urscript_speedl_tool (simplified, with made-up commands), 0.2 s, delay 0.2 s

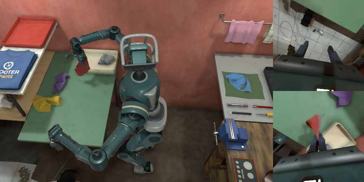R -440 1275 1265, 0 100 4, -78 -2 62, 6. L -453 1332 595, 0 100 0, 100 0 9, 66. Base. Camera 2274, -1 79 61, 100 1 0

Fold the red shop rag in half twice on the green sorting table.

right: speedl(in_tool([-0.057, 0.058, 0.003, -0.04, -0.05, 0.64]), a=5)
right: rq_move(246)
left: speedl(in_tool([0.000, 0.000, 0.000, 0.00, 0.00, 0.00]), a=5)
left: rq_move(102)
set_base([0.000, 0.000, 0.00])
